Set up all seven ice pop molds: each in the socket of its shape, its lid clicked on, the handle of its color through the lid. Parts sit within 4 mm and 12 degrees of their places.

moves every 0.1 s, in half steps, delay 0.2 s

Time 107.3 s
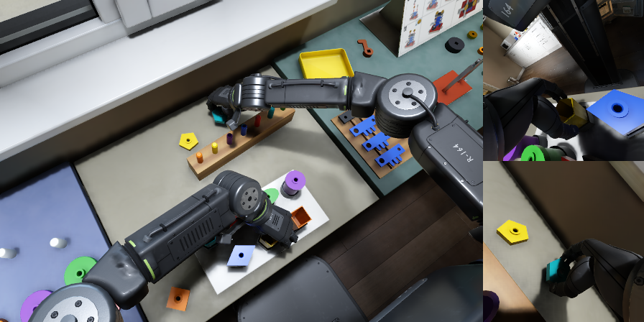C568 R495682360500600500423500564042t513513605i520567605m505567605r492536547l482535543e581614323 L525672274499600498407500537051t512492604i520429605m505429605r491466555l482467549e457606235

R495406402498476499500 L484420488500498500500
R494434377498470499500t502523495i499489498m499488497 L460416472500496500500e474458445
R493458363498468499500t502527493i499486498m499486496 L430436452500492500500t500501500e463466413
R492472356500466500500t502530492i499485498m499485496 L405468436500490500500e458484386
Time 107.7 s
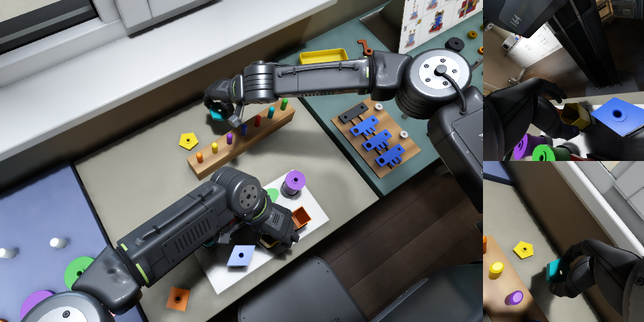C568 R495664349500600500418500557043t513512604i519568605m506568605r492536547l482535543e586602326 L524664273499600499407500537053t513494604i520428605m505427605r491466555l482467550e456603233

R492480353498466499500m500485496 L389494426500490500500e460500372
R490484353498464499500 L384510423500490500500e466508361
R490484353498464499500t502529492 L382518422500488500500
R492484353498464499500t502528493i499486498m500486497 L382522422500488500500
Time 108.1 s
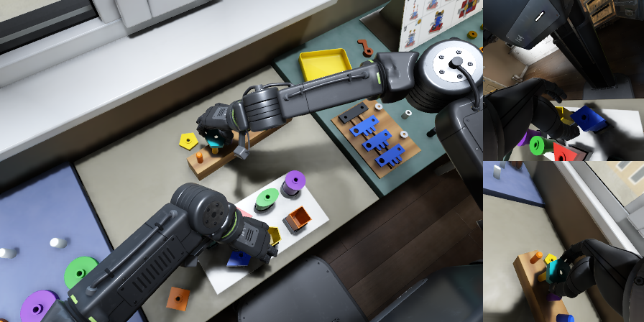C568 R493659327500600500409500541042t513513604i519567605m505567605r492536547l482535543e588597326 L509658264500600499405500532054t513494604i520427605m505427605r491466555l482467550e449599217

R492484353500466500500t502526494i499487498m500487497 L383524421500488500500
R492484353500466500500i499488498e457486479 L386534424499490502500
R492484353500466500500t501524494m500488497e452484474 L393550428499490502500
R493490359498466499500t501523495i499489498e449490473 L410574438499492502500e510520434
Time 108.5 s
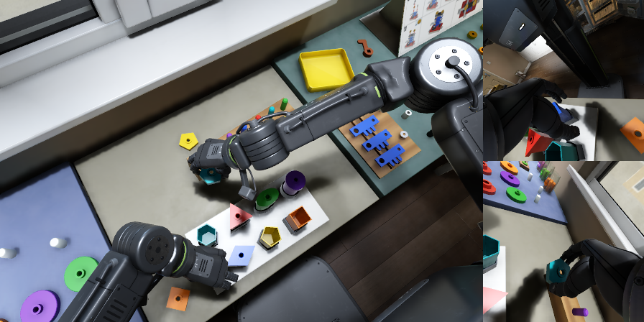C568 R491657303500600501403500522042t513512605i520567605m506567605r492536547l482535543e584594324 L490662251501600500403501525054t513494604i520427605m505427605r491466555l482467550e446601194

R494502366498468499500e447502472 L432596453499494502500e506520465
R495516391498474499500e452512474 L455600469499496502500e504518491
R498532428497482501500e464522482 L477586484e498518508
R500534464 L491558491
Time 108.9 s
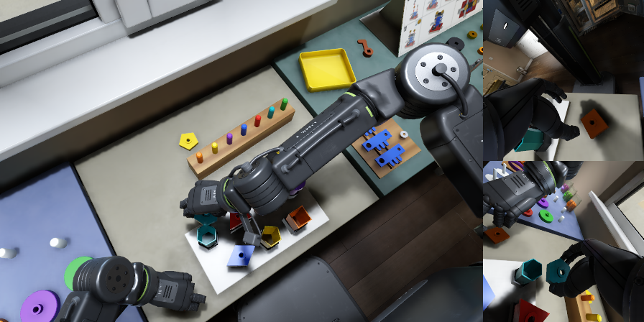C568 R489656281500600501400500504042t513512604i519567605m506567605r492536547l482535543e575592320 L476673242501600500402501521054t513494604i520427605m505427605r491466555l482467550e448605181

hold
hold
R504502497t502524495m499488497 L503502499
hold
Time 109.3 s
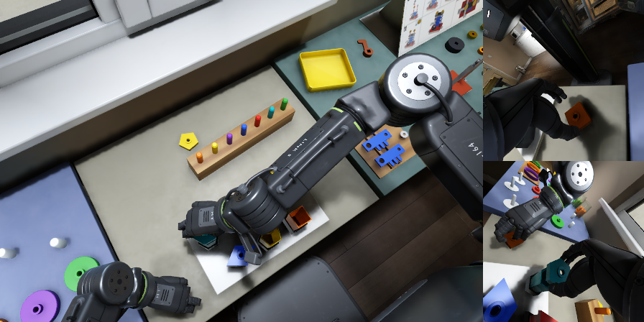C568 R489661274500600500400500498042t513512605i519567605m506567605r492536547l482535543e571595318 L473683241501600499402501520054t513494604i520427605m505427605r491466555l482467550e448607182

hold
hold
hold
R504498502t501525494i500488499
hold
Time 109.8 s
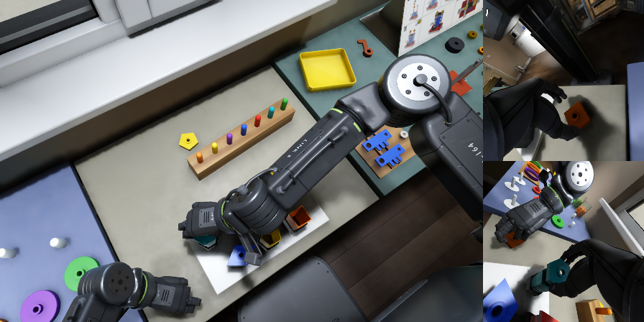C568 R489661274500600500400500498042t513512605i519567605m505567605r492536547l482535543e571596318 L473683240500600500402500520054t513494604i520427605m505427605r491466555l482467550e448607183

hold
Rt502526494i499487498m500487497
hold
hold
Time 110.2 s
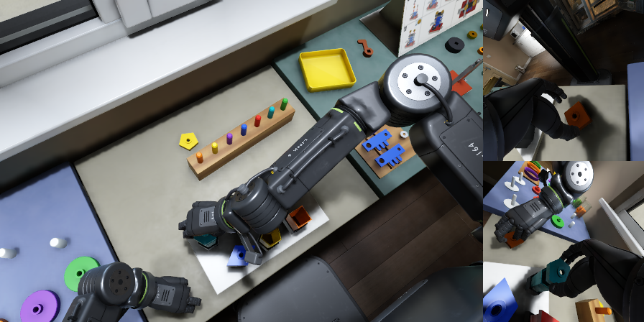C568 R489661274500600500400500498042t513512604i520567606m505567605r492536547l482535543e571596318 L473683241500600500402500520054t513494604i520427605m505427605r491466555l482467550e448607183

R504512500502498501500t502525494i499488498 L500512500
R504526500502496501500 L499526502t500496500i500503500m500503500
R504534500 L499540502t500494500i500509500m500508500
R503534499502498501500t502530492i498486498m499485496 L500542500i500510500m500511500
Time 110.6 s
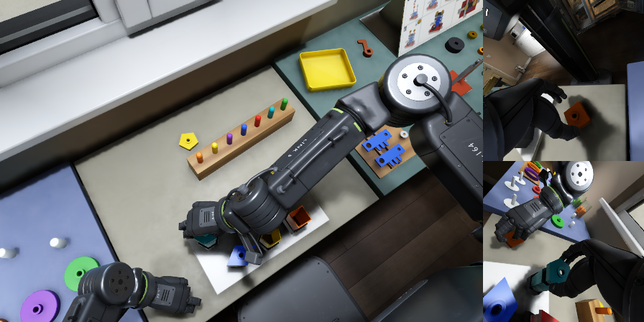C568 R489662274500600500400500498042t513512605i520567605m506567605r492536547l482535543e571596318 L473684241500600500402500520054t513494604i520427605m505427605r491466555l482467550e448607183

R503530499t504541484i498479495m499479493 L501530498t500495500i500505500m500505500
R503528499t505543483i498478495m499478492 Lt500496500i500504500m500504500
R503524499t505544482i498477495m500477492 Lt500493500m500503500
R503522499 Lt502477496i499512498m499511497r500500498l501500499
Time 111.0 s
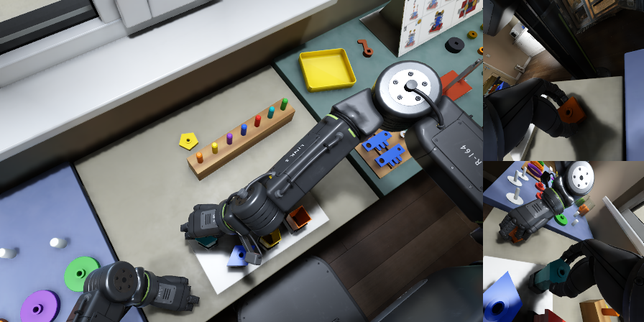C568 R489667274500600501400500497042t513513604i519567605m505567605r492536547l482535543e571600318 L473690241500600500402501520042t513490604i520435605m505435605r491466555l482467550e448609185

L503502499t504462488i498519495m499518494l501500498
R502514501 Lt505457484i498521494m499520492r500500497
Li498521494m500520493l501500498
Lt504461486i498520495m500519494r500500498l501500498
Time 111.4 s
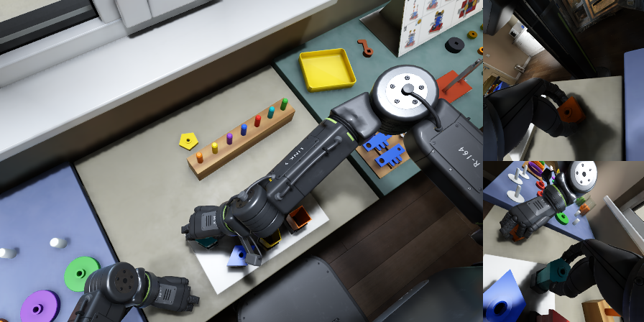C568 R489669274499600501400499497041t514513605i519567605m506567605r492536547l482535543e570602318 L473690241500600500402500520038t513488604i520437605m505437605r491466553l482467548e448610185

Lt503465489i498518496m500517495r500500498
Lt502472493i498514497m499513496r500500498l500500498
R504506502t501524494i500488498m499488497 Lt501481496i498510498m499509497r500500498l500500498
R504498502t501500500i500499500m500499500 Lt501487498i499507499m499506499r500500498
R504494502t500499500i500501500m500501500 Lt501490499i499505499m500505499r500499498l500499498
Rt500499500i499502500m500501500 Lr500499498
Rt500499500i499502500m500502500 Lt501484498i499508499m500507498
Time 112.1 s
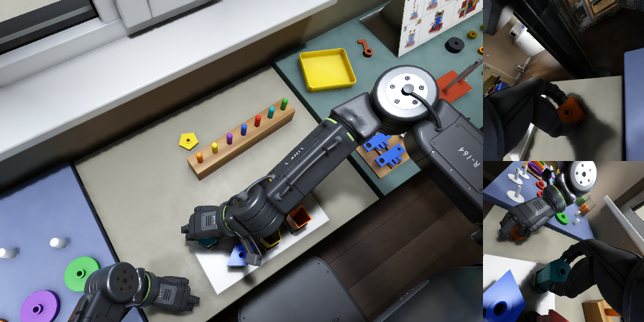C568 R489669274499600501400499497043t514512604i520568605m506567605r492536547l482535543e570602318 L473690241500600500402500520039t513488604i520437605m505437605r492466550l482467545e448610185

R503496499t500499500i500503500m500502500 Lt502475495i499512498m500511497r500499499l500499500
R501496498t499491499i500508500m500509500r500500501l500500502 L503492499t503466490i499517496m499516495l500499500
Rt499492500i501507500r500498505l500499503 L503474499t503465490
R502488501t499495500i501504500m500505500r500499504l500498506 L504444500500498500500t503466490r500499499l500499499
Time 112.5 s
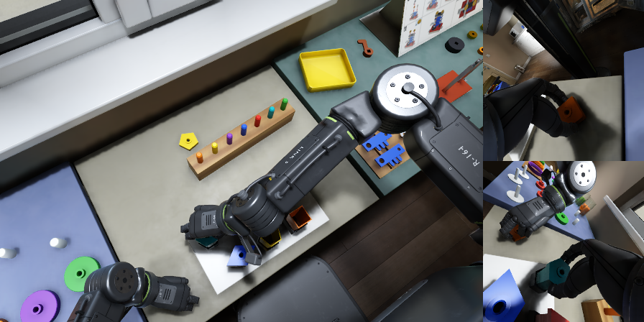C568 R489669275500600501400500497048t514510605i519570605m506570605r492536547l482535543e571601318 L473690241500600500402500520039t513489604i520437605m505437605r492465548l482466544e448610185

R504474502i501499500m499500500 L508406502t503468491
R508462524500506500500t500501500m499498500r500498503e514470507 L520382510502494501500t502471492i498515497m500513496
R518464564500516500500t500501500r500498503e537470520 L540372522500488500500t502475494i498513497m500512497
R524472605500526500500t500506500i500496500m500495500r500499504l501500501e558476531 L567388540500480500500t501478496i499511498m500510498
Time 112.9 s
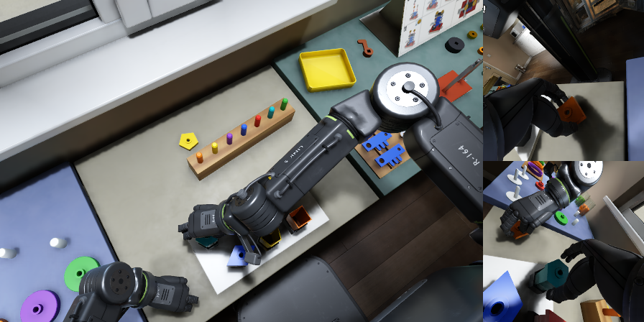C568 R489667275500600501400500497061t513503604i520576605m506577605r492535551l482533548e571600318 L473683241500600500402500520038t513488605i520437605m505437605r492464547l482465543e448608182

R531482633500532500500t500511500i500490500m500490500e568482533 L594414557498472499500t501481497i499510499m500509498
R533488643500534500500t500512500i500488500m500488500 L614446571500466500500t501483497i500509499m500508498e492482558
R533490647500534500500t500511500i500488500m500488500 L625466577500462500500t501484498i499508499e490482575
R533490646500536500500t500504500i500498500m500498500 L629480578501460498500t501485498m500507498e493484592
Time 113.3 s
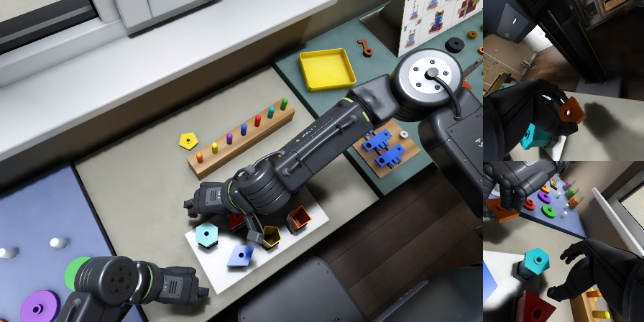C568 R492662288500600501400500508051t513508605i520571605m505571605r492533555l482533550e578596322 L482665246500600500401500511039t513488605i520437605m505437606r492464547l482465543e448603181

R535490646500536500500t501517496i499492498m500493498r500501498l500501499 L631486578501460498500t501482497i499509498m500508498e497484606
R533490646500536500500t500501500i500497500m500497500r500501500l500500501 L631488578501460498500t501479496i499511498m500510497e502478614
R534490644500534500500t500503500i500496500m500497500l500500501 L633488578501458498500t501477495m500511497e513476629
R529500623500530500500t501514496i499491498m500492498r500500499l500500499 L633490578502458496500t502475494i499512497e524470637
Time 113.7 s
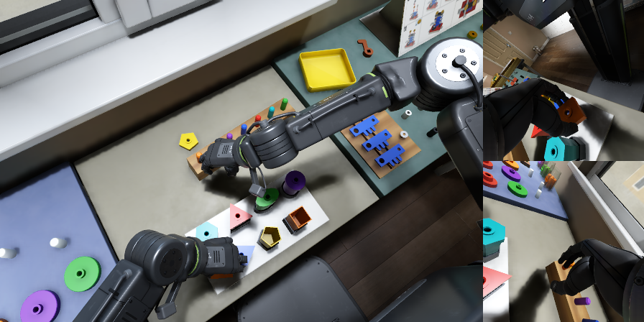C568 R497661312500600500404500527031t513519604i520562605m505562605r492533555l482533550e589595326 L501661259499600499401499490039t513489605i520437606m505437606r492464547l482465543e447601195

R523512589500522500500t500502500i500499500m500499500r500499500l500500499 L635490579504460497500
R513518551t500496501i500502501m500501501l501500500 L633490578504460497500m500512496
R506514523502506501500r500500501l500500501 L629488577504460497500
R504506506 L613496564502466496500
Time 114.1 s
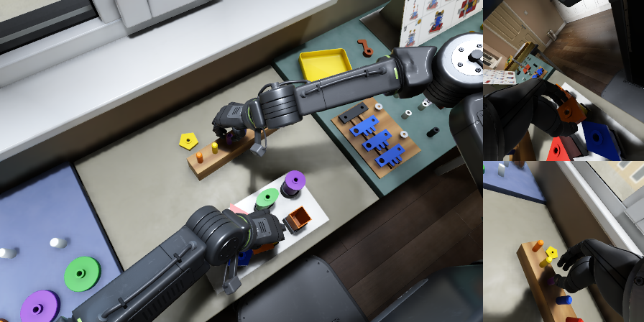C568 R501661332500600499410500543011t514530602i519553604m505555603r492534554l482533549e595595328 L522660272499600499405499467039t513488604i520437605m505437606r492464547l482465543e449596216

Ri500501500 L584510546502476496500t502477495i499512498m499511497
L551518527503486499500
L525514512503492499500
Lt502478496i499511498m500510497
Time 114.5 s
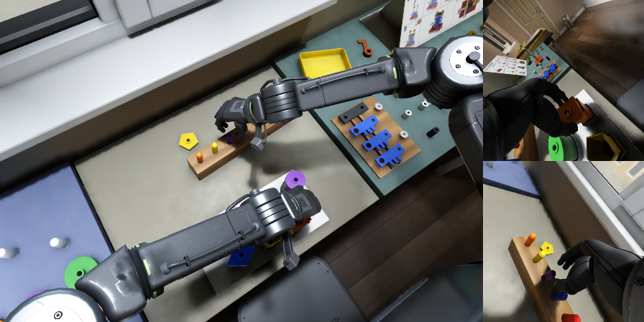C568 R502663336500600500411500546026t513520605i520558606m505559605r492534555l482533550e595596328 L540659283500600499413499450039t513488604i520437605m506437605r492464547l482465543e459592237

hold
Lt501480496
L501500498i499510498
hold
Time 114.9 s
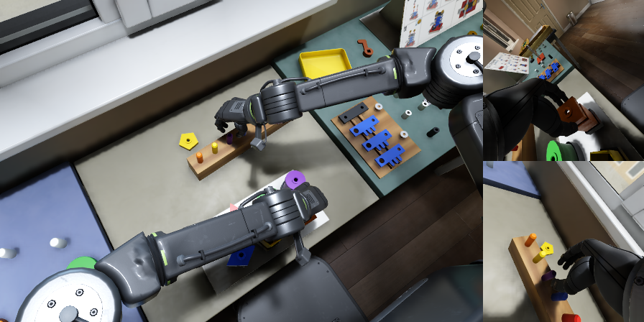C568 R502663335500600500411500546026t513520605i520559606m505559605r492534555l482533550e596596328 L543661285500600500415500447039t513488604i520437605m506437605r492464547l482465543e461593240

Lt502479496
R499498497
L499502497t502477496i499511498m499511497
hold
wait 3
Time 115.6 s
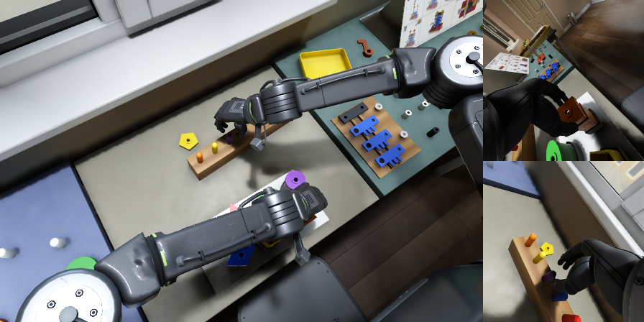C568 R502663335500600500411500546026t513520605i520559606m505559605r492534555l482533550e595596328 L543661285500600500415500447039t513488605i520437605m505437605r492464547l482465543e460593240

R498508499 L505512498501502498500e504504506
R496516500 L507524499
R496532500 L507532499502502496500
R497542501 L505534498t502472493i498514497m500513496
R500542500 L503530499t504460485i498521494m500519492
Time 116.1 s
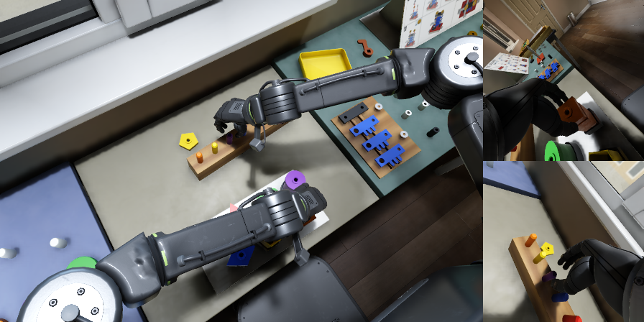C568 R502664335500600500411500546026t513520605i520559606m505559605r492534555l482533550e595597328 L543663285501600500415501448039t513488605i520437605m505437605r492464547l482465543e461594240

R501536498t500502500i500498500m500498500 L503528499t504457483i498522493m499521492
Rt500506499i500496499m500497499 L503524499502500501500t504456482i498523493m499522491
Rt500502500i500498500m500498500 L504522497
R503502499 L502518496i497523493
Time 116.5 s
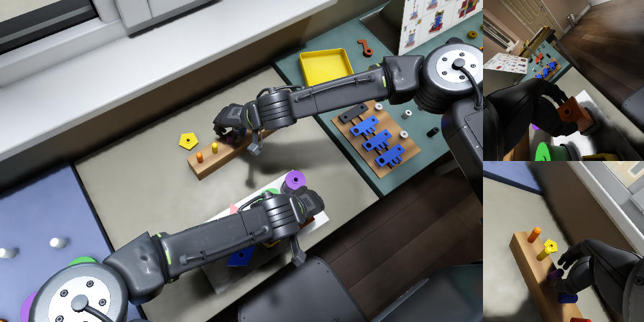C568 R501670336500600500411500546026t513520605i520558606m505558605r492534555l482533550e593601328 L543668285502600501415502448038t513488604i520437605m506437605r492464547l482465543e461598241

hold
hold
hold
hold
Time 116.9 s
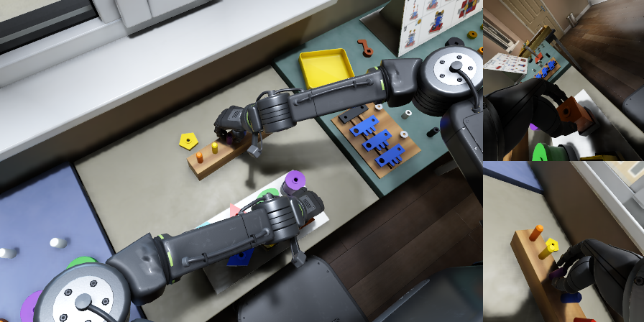C568 R501671336500600500411500546022t513522605i520556606m505557605r492534555l482533550e593602328 L544669285501600502415502448038t512488604i520438605m506437605r492464547l482465543e461599241

hold
hold
R500498500
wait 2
Rt500505500i500494500m500495500 L500504500t502476495i499512498m499511497
L500494500t501500500i500501500m500501500
Ri500494500m500495500 L501494498t500501500i500499500m500499500
Rt500505500i500493500m500495500 Lt500501500i500498500m500499500
